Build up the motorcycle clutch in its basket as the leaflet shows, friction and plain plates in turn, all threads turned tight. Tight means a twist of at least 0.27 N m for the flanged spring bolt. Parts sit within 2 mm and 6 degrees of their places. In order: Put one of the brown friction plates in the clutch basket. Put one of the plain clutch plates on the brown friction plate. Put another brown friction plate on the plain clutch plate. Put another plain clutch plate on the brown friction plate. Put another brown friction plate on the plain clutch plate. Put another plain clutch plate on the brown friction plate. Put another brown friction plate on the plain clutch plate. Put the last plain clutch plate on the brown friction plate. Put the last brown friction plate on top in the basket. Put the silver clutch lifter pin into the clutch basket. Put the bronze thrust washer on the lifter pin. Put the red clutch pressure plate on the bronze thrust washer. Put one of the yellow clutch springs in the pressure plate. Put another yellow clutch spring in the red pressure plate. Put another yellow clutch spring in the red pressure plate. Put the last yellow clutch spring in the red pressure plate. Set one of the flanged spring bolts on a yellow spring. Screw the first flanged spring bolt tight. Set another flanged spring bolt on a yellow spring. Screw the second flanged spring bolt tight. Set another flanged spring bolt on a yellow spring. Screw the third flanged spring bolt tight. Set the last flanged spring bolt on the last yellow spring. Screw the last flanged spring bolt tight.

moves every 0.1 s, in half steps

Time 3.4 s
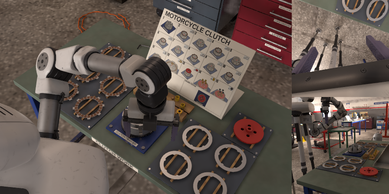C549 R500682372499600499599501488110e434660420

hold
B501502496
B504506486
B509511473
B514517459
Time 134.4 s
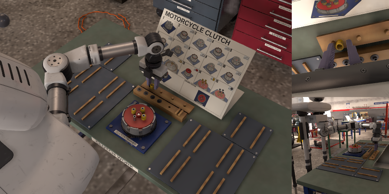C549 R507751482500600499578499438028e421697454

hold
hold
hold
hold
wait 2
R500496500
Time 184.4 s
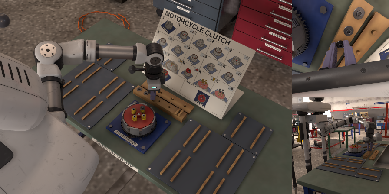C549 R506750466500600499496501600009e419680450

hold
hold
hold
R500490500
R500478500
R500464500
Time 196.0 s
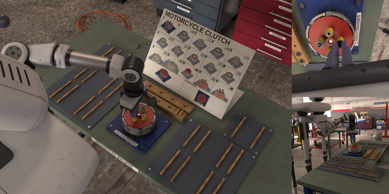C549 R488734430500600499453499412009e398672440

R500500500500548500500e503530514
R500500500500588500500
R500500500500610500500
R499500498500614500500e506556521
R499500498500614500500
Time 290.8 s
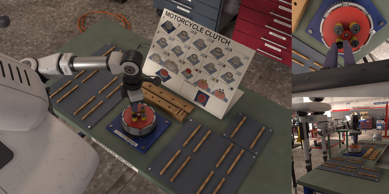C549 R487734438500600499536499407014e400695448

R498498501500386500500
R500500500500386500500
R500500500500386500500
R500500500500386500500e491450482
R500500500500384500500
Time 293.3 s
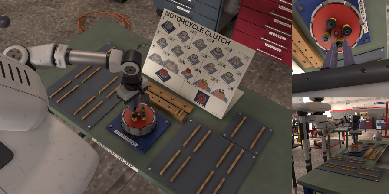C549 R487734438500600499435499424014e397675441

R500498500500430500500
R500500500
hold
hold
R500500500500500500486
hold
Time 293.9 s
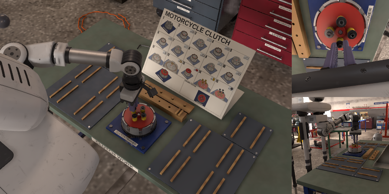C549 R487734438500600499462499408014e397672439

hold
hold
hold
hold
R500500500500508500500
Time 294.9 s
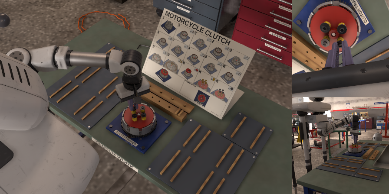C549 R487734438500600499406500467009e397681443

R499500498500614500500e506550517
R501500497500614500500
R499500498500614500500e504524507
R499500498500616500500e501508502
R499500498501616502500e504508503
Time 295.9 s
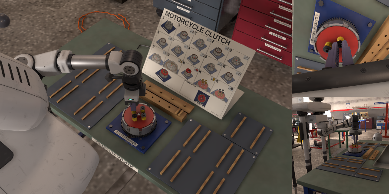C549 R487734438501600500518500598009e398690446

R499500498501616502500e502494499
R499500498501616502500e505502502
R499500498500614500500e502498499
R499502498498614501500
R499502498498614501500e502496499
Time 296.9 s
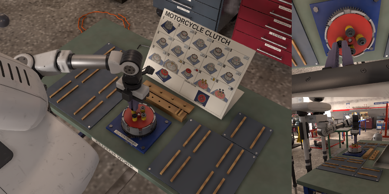C549 R487734438500600499577499436009e398690446

R500502500500614500500
R499502498500614500500
R501502497500608500510
R501502497500570500505
hold
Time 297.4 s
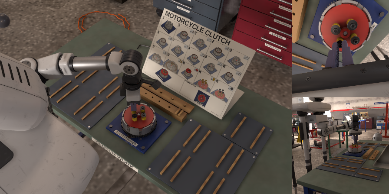C549 R487734438500600499505499400009e400696448

hold
hold
hold
R499498503500492500500
R499498503500454500500
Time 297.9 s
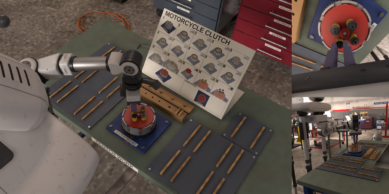C549 R487734438500600499510499401014e400697448

R500500500500412500500e493462490
R500500500500390500500
R500498500500386500500
R500500500500386500500
R500500500500386500500
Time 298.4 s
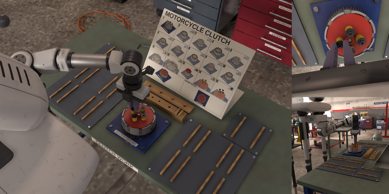C549 R487734438500600499589500454014e398686445

R500500500500386500500e491450482
R500500500499386498500
R500498500499386498500e496472488
R500500500500386500500e500488496
R500500500500384500500e500500500
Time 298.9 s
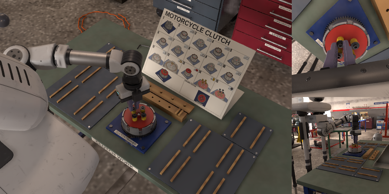C549 R487734438500600499584501554014e397677442

R500500500500384500500e499498498
R500500500499386498500e497502499
R500500500500386500500e499496498
R500500500500386500500e500500500
R500500500500386500500e499496498
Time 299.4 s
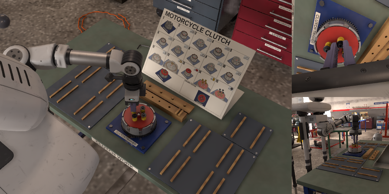C549 R487734438500600499496501600014e397677442

R500500500500386500500e498500501
R500500500500386500500e500498500
R500500500500386500500e500510504
R500500500502386499500e497500499
R500500500502384499500e498504501
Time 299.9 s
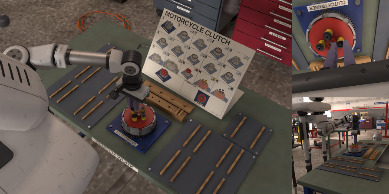C549 R487734438500600500412500547014e397677442

R500500500500384500500e499494498
R500500500499386498500e503504501
R500500500500386500500e501494497
R500500500500386500500e501502502
R501500502500386500500e501492497
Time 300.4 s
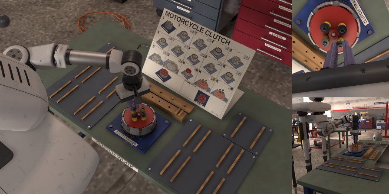C549 R487734438500600499415500447014e397677442

R500500500499386498500
R500500500500392500500
R500498500500432500500
R500500500500474500500
R500500500
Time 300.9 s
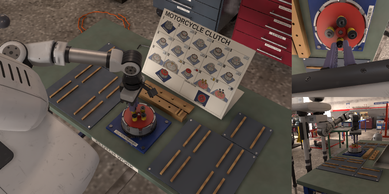C549 R487734438500600499462499407014e397669438

hold
hold
R500502500
R500506500500500500486
hold
hold
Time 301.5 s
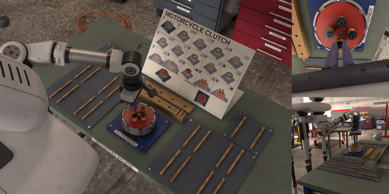C549 R487735438500600499462500407009e397670438

hold
hold
R500506500
R500510500498508501500
R500512500498548501500
R500514500498588501500e498550523
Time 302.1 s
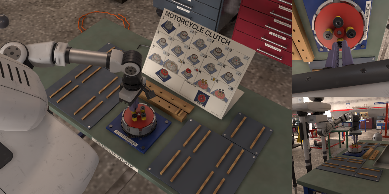C549 R487735438500600499442499418008e397671439

R500516500498610501500e500562527
R500518500498614501500e501560524
R500518500498616501500e501556520
R500520500498616501500e503556519
R500522500498616501500e505558518
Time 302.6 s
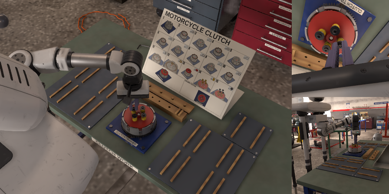C549 R487735438500600499400500508008e398684445

R500524500498616501500
R500526500498616501500
R500528500498616501500e501530506
R500528500498616501500e496516502
R500528500498616501500e497524504
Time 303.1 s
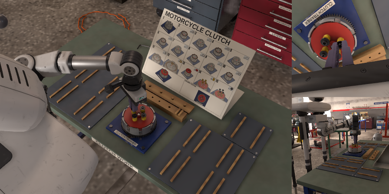C549 R487735438500600500455501589009e399691447

R500528500498618501500e498512501
R499528498498618501500e496510500
R499528498498618501500e495502498
R499528498498620501500e500508500
R497528499498618501500e502524504
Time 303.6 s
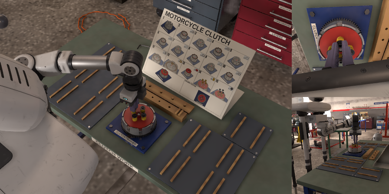C549 R487735438500600499555501583009e399691447

R498528501498618501500e498512501
R498528501498618501500e496510500
R498528501498618501500e496516502
R498526501498618501500e498512501
R499526503500618500500e496518502
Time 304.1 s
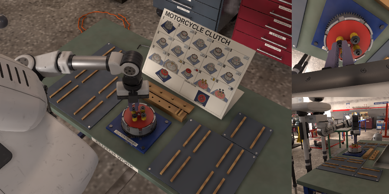C549 R487735437500600499600500494009e399692447

R499524503499618498500e497514499
R502524504499618498500e497510499
R502522504499618498500e495524503
R503522505499610498500
R505522506499570498500
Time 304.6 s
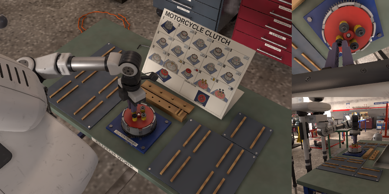C549 R486735437500600499550499414009e399694447

R509522504499528498500
hold
hold
R509510504499502498500e497498499
R509500504499502498510e494484496
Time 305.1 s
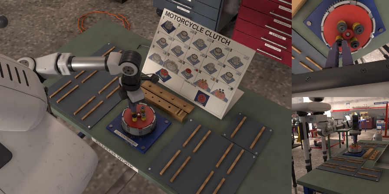C549 R486735437499600498545498411009e399695447

R508498503499500498505e496486497
R508498503500500496500
hold
hold
hold
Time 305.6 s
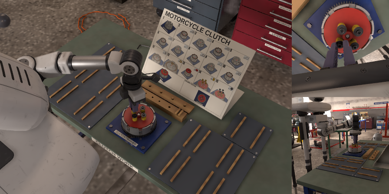C549 R487734438501600498545498411014e399693447

R500498500
R500486500
R500470500
R501462502
R500460500e499456489
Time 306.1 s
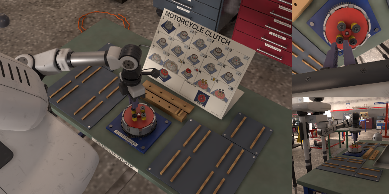C549 R487728438501600498545497411014e399691447

R497450495e494436480
R494440483500500500540e494442480
R487434462500500500540
R482438442500500500540
R479446437500500500540
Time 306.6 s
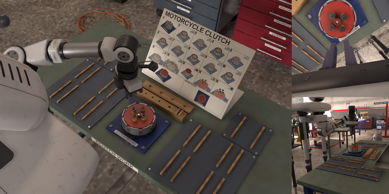C549 R484712429501600498545498411024e397677442

R482456442498500501540
R485470458498500501538
R491482473
R495492487
hold
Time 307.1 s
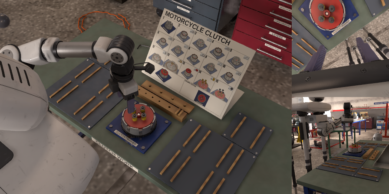C549 R481706420501600498545498411070e396673440

R500502500
hold
hold
hold
hold
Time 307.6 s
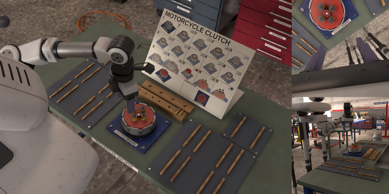C549 R481707421501600498545498411070e396673440

hold
hold
hold
hold
hold
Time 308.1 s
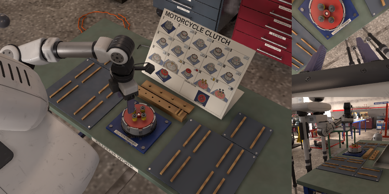C549 R481707421501600498545498411070e396673440

done
